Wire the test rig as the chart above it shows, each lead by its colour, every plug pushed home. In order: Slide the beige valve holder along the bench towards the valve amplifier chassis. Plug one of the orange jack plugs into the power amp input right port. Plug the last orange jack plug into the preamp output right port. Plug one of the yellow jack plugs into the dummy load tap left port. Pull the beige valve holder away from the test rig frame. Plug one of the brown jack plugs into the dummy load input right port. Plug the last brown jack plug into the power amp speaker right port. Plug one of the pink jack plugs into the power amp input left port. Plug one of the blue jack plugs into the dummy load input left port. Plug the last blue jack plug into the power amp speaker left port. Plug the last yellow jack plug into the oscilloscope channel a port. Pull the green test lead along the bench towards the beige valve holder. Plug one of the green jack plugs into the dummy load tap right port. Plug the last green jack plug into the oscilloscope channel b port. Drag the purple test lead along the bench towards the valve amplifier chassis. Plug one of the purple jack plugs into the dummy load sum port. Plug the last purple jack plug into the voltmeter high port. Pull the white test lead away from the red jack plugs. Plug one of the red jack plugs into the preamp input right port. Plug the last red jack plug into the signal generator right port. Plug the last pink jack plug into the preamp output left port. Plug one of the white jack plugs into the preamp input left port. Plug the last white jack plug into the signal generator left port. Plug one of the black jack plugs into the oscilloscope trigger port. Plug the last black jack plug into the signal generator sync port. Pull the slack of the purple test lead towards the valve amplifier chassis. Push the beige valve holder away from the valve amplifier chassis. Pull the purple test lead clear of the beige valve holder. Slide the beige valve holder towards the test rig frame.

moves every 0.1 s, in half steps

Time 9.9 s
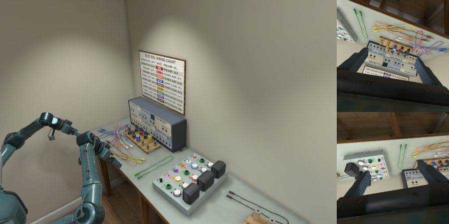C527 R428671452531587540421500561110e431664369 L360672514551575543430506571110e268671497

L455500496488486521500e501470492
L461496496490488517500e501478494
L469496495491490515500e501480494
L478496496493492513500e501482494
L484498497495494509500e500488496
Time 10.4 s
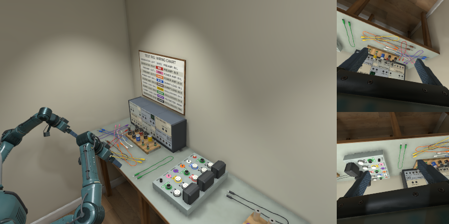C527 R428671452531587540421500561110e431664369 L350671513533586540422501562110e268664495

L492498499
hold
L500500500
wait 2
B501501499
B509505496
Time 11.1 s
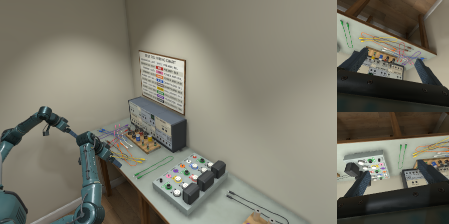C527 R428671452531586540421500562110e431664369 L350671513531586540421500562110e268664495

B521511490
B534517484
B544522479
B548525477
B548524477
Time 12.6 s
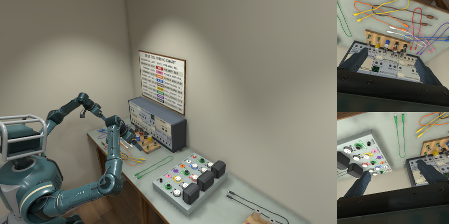C527 R452671488537587534433500575110e440664405 L386671563537586533433500575110e301664557

L500500500 B538526480
B531521485
B520514490
B508506495
B505504497
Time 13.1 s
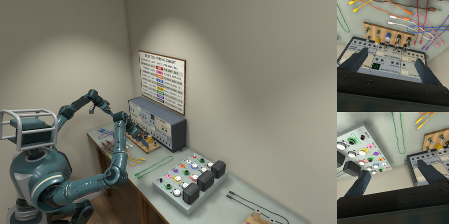C527 R458671497539587532437500577110e442664416 L395671574539587532437500578110e312664575

B511509494
B520517488
B529525483
B534529480
B536531478
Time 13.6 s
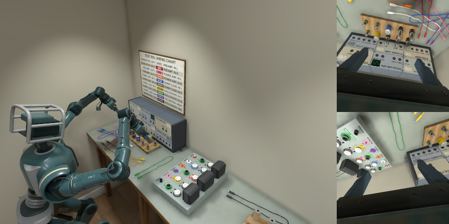C527 R464671507540587530441500581110e443664425 L405671588541586529441500581110e321664590

B536530479
B532527481
B527522484
B519516489
B509508495
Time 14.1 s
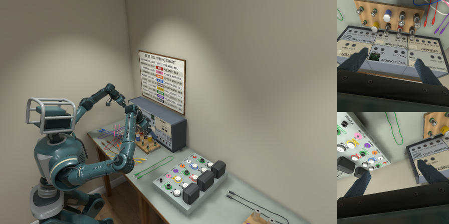C527 R471671517542587527446500584110e446664438 L417671602542587527446500584110e334664611

hold
hold
hold
hold
hold
hold
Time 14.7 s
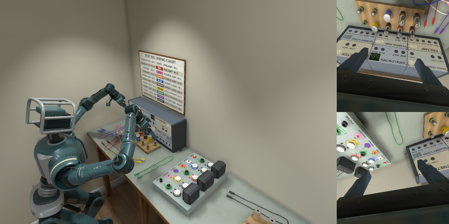C527 R471671517542587527446500584110e446664439 L417671601542586527446500584110e334664611

L499506506500506500500
L497514512500512500495
L496524520500520500500
L495532529500528502493
L493536535500534502500
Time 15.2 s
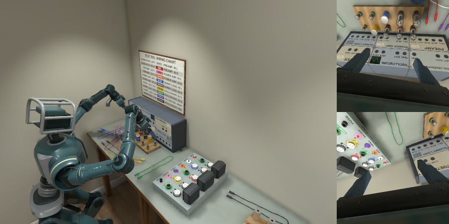C527 R471671517542587527446500584110e446664439 L416676605545587520460500591101e330669614

L493538537498536502496
L491538537500534502500
L491538535500534502496
L491540535500536502500
L491540537500536502496
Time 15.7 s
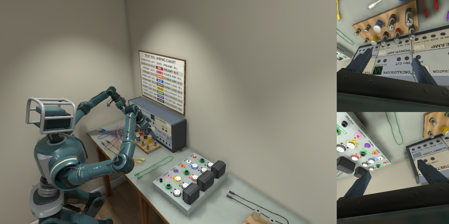C527 R471671517542587527446500584110e446664439 L414687615547588503493500600093e323677618

L491540537500536500500
L491538535500534500496
L489540535502534502500
L489540537502536502497
L489540537502536502500e504508502
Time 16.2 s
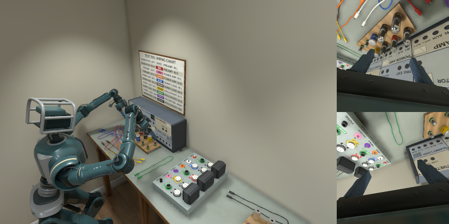C527 R471671517542587527446500584110e446664439 L411698625544589488527500596082e321684619

L489540535502536502496e504508500
L489540535502536502500e512506499
L489540537502536502496e522510498
L489538537502534502500e528508497
L489540535502534502497e528504495
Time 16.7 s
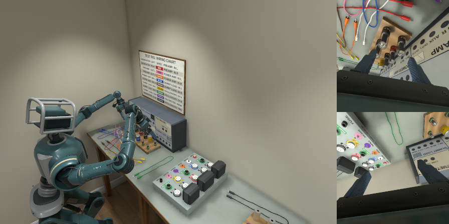C527 R471671517542587527446500584110e446664439 L408709636536590474557500582074e325686618

L491542533502534502500
L493546529502530502500
L497554516502522500500
L504562504502514500500
L510566495
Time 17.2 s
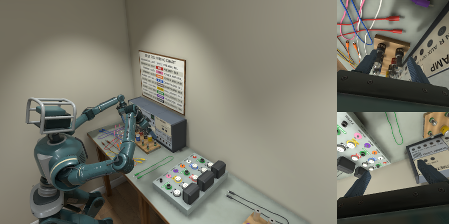C527 R471671517542587527446500584110e446664439 L407723641528590467576500565071e331689617

L513562489
L509548491
L505532493
L502514496
hold
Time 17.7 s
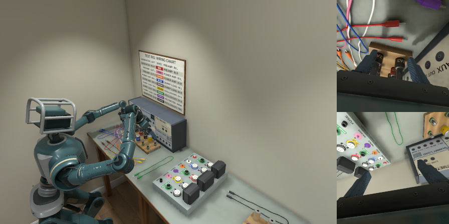C527 R471671517542587527446500584110e446664439 L409734639528590467576500565071e331695617

hold
L502506500
L502514500
L502526498
L502534498502500500500
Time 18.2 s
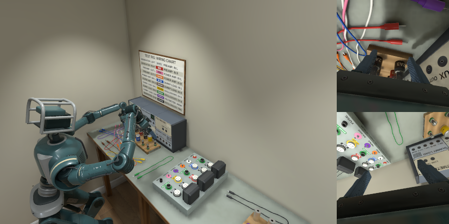C527 R471671517542587527446500584110e446664439 L410738639528591468576500565071e331697617

L504536496
L506534495
L507524493
L509512489
L513504485
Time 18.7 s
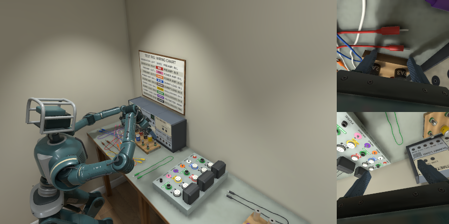C527 R471671517542587527446500584110e446664439 L411745637528591468576500565071e331700616

L516502480e506496499
L522500474
L525498472
L527498469
L527500467
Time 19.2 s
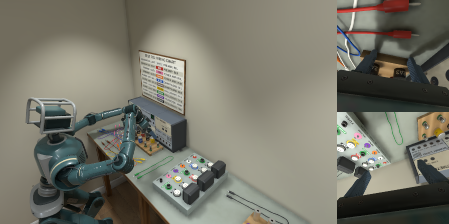C527 R471671517542587527446500584110e446664439 L417745630528591468576500565071e333700616

L527500469
L527500469
L527500469
L525500470
L527500469
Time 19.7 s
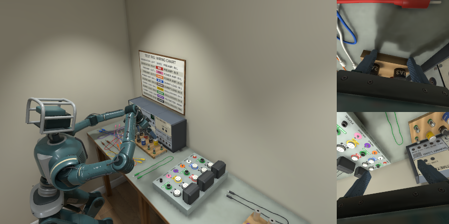C527 R471671517542587527446500584110e446664439 L424745621528591468576499565071e338701614

L527500469
L527500469
L525500470
L525500470e517496492
L527500469e521492492
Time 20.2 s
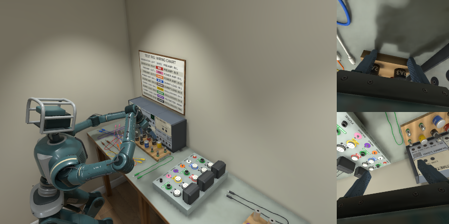C527 R471671517542587527446500584110e446664439 L432745613528591469576499565071e343701612

L527498469
L525500470
L525500470
L527500469
L525500470498500500500
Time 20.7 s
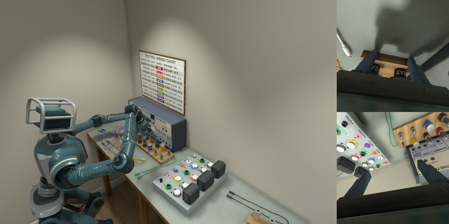C527 R471671517542587527446500584110e446664439 L439745605528591468576499565071e349700609

L524500474
L518500480500500500500
L511500487
L505500493
hold
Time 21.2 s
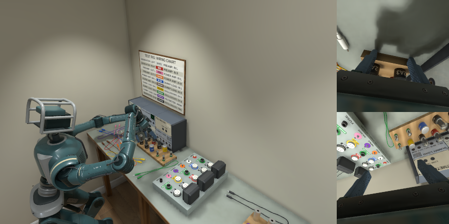C527 R471671517542587527446500584110e446664439 L442745601527591468576500565071e352700607

hold
L496494504
L489486511500500500497
L480474522
L475460528500500500490
L475446530
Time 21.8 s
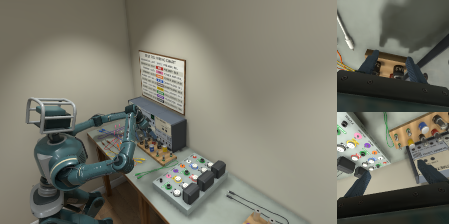C527 R471671517542587527446500584110e446664439 L438739605528591469576500565060e349698609

L476434526500500500482
L480420522e493458509
L484412518498500500480e498454504
L487416513498496500500e496458500
R500500500500500500491 L487424509500490500495
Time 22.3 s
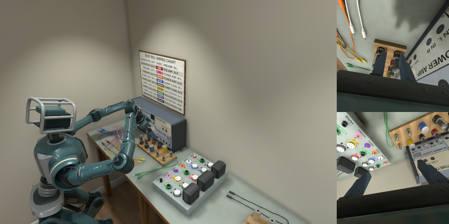C527 R471671517542587527446500584110e446664438 L433718611528591468575500566030e347688611

L488438503500480500500
R498498500500500500489 L492448497498472498500
L495458492498468498500
R500500500500500500492 L493460491498466498500
R500500500 L493460491498464498500
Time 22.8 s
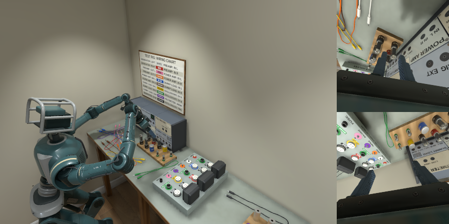C527 R471671517542587527446500584085e446664439 L431703610537590476555500583028e341683613

R500500500500500500492 L493460493498464498500
L493460491498466500500
R500500500500500500492 L493462491498466500500
R498500500 L493462493500464498500e484474501
R498500500500500500492 L491462493500464498500
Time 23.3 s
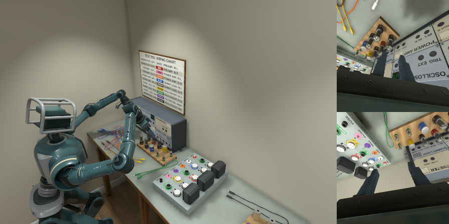C527 R471671517542587527446500584069e446664439 L429693608544589490524500597028e337678614

L491460491498466498500
R500498500500500500492 L493460491498466498500
L493460493500464498500
R500500500500500500492 L491462493500464498500
L489462491500466498500
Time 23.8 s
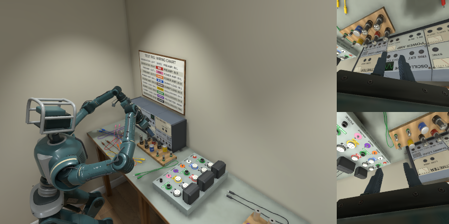C527 R470671517542587527446500584045e446664439 L427681606548588505489500599028e336671613

R498500500500500500493 L489460493500466498500
L491460493500464500500
R500500500500500500492 L491462491500464500500
R500500500 L491464491500466498500
L489468493500470498500
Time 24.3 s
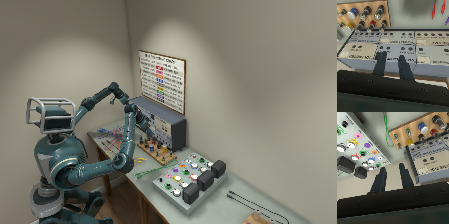C527 R470671517542587527446500584030e446664439 L424671603545587521457500590028e338664610

L492474497500478500500
L496482496500486500500
L498492498500492500500
R500500500498500500497
hold
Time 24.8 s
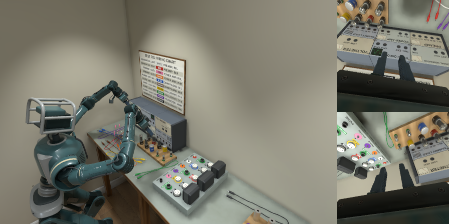C527 R470671517542587527446500584027e446664439 L423666603542587527446500584028e339660608

R500500500500500500500
R500500500
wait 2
B504501503
B515505510
L502502502 B529510520
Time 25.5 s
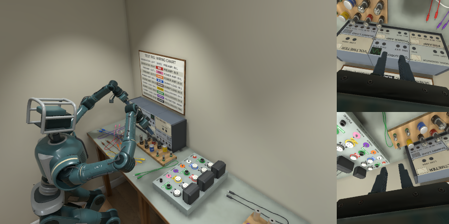C527 R471671520542587528445500584027e448664443 L422666605542586528445500584028e339660610

L505504506500500500500 B541515528
L502504504 B548517532
B547517531
B541514527
B528510520
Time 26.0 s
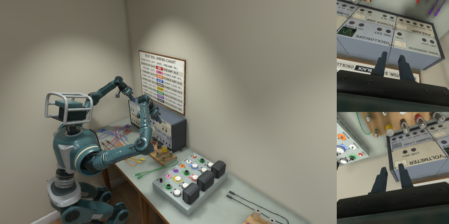C527 R482671557538587531436500577027e467664476 L424667636539587532436500577028e341661631

B513505510
hold
hold
hold
hold
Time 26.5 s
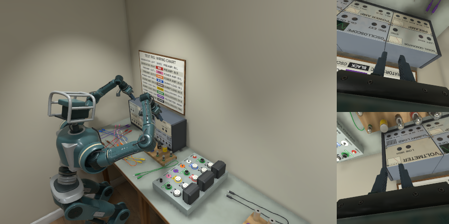C527 R483671562538587532435500576027e469664481 L424667640538586533435500576028e340661634

hold
hold
R488506503500494500500
R473516509500488500500
R451526515498480502500
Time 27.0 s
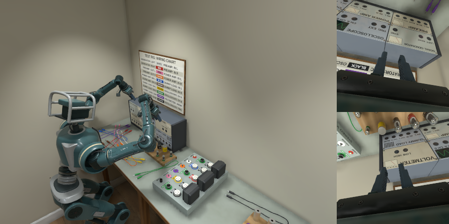C527 R478673563536587534430500572027e470665481 L424667640538586533435500576028e340661634

R434536520498474502500
R424542525498468502500
R420544525496466502500
R418544526496466502500
R418544524498466502500e502514518
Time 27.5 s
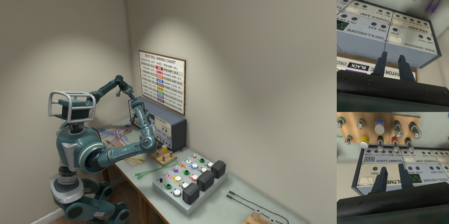C527 R457685570523588541412501547027e471670485 L424667640538586533435500576028e340661634

R418546524498466502500e502514520
R418546522496466502500
R418544524496466502500
R420544523498466502500
R418544522498466502500
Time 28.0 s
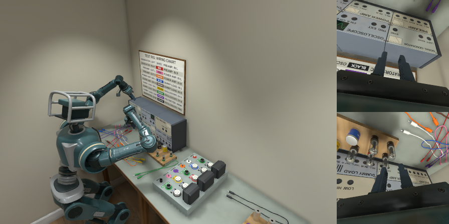C527 R434698576508590544401500516027e471675493 L424667640538586533435500576028e340660634

R418544522498466500500
R418544522496464500500
R420544521496466500500
R420544521498466500500
R420544521498466500500e481518552
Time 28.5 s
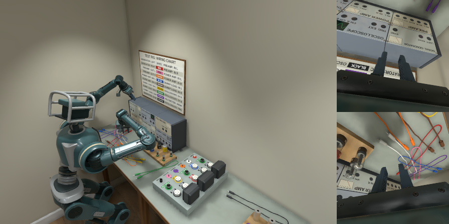C527 R412710582494591541401501483027e467680507 L424667640538586533435500576028e340660634

R420544521496466500500e479516552
R421546519496466500500e475516553
R431550516498472500500e478524544
R447552513500478500500
R467558509500486500500
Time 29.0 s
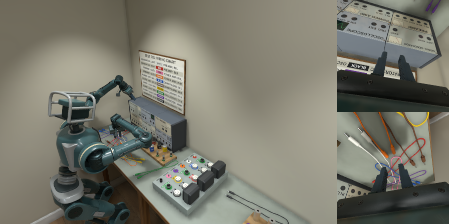C527 R394724586484592536409500458027e461686520 L424667640538586533435500576028e340661634

R484560503500494500500
R496548500
R500530500
R500514500
hold
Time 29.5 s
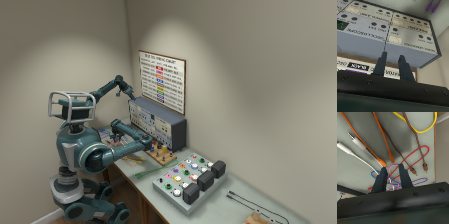C527 R392733587483592536410500457027e460692521 L424667640538586533435500576028e340661634

hold
R500512502500498500500
R499528508498496500496
R497542512
R495548513500498500500
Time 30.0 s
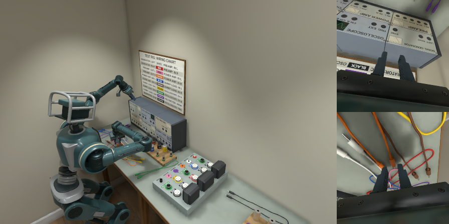C527 R392740589483592534411500455023e460695522 L424667640538586533435500576028e340661634

R495542507
R498532502
R500524502
R500518500
hold
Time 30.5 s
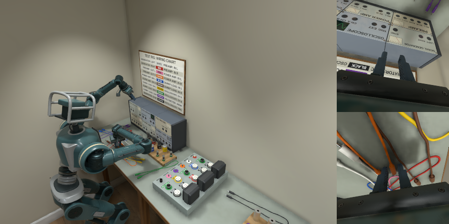C527 R391745589482592535411500455023e459700522 L424666640538586533435500576028e340661634

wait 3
R500512500
R502510498
R502506496
R502504496498500500477
hold
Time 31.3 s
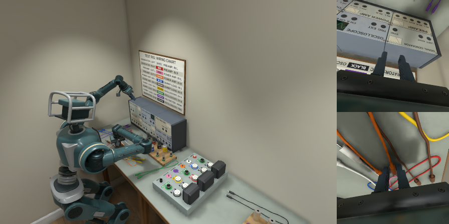C527 R392745589482592535411500455014e459700522 L424667640538586533435500576028e340661634

hold
hold
hold
hold
R500496496
R499484494
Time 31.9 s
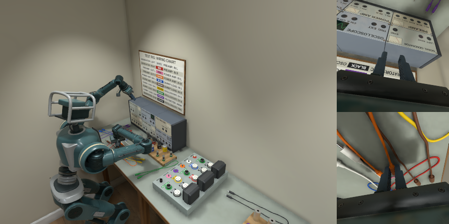C527 R392745589482592535411500455010e459699522 L424667640538586533435500576028e340661634

R502466496
R503452494
R503442494e508462495
R504438496
R502434498
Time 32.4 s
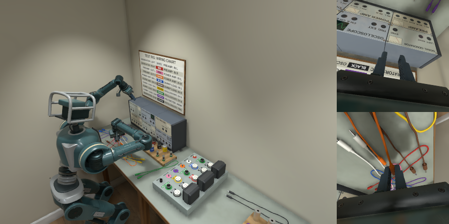C527 R393730587482592534411500455010e460692521 L424667640538586533435500576028e340661634

R502436498
R500450500
R500468500
R500486500
hold
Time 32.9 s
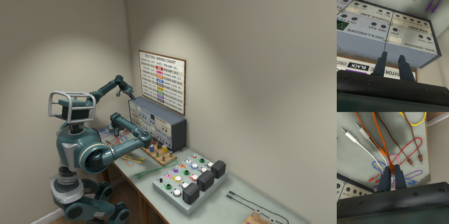C527 R393720587482592534411500455010e460686522 L424667640538586533435500576028e340661634

hold
R505500506500504500500
R511500511500512500500
R522500520500520500500
R528502525502526500500
R533502527502532500500
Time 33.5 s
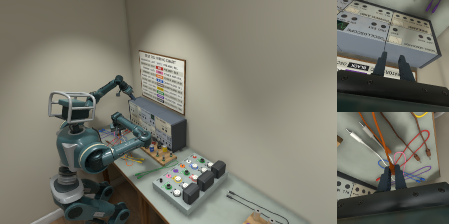C527 R397721591487592537405500467010e460685522 L424667640538586533435500576028e340661634

R535502529500534500500
R537502531500534500500
R537502531500534500500
R537502529500536500500
R535502529502534498500e493488509
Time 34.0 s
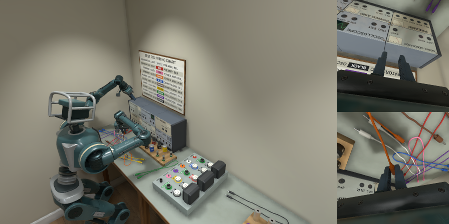C527 R407721599500592539400499500010e458684524 L424667640538586533435500576028e340661634

R535500531502534498500e491488511
R535500529500534500500e489492513
R537502529500534500500e489494513
R537502529502534500500e487490513
R535502529502534500500e485492515
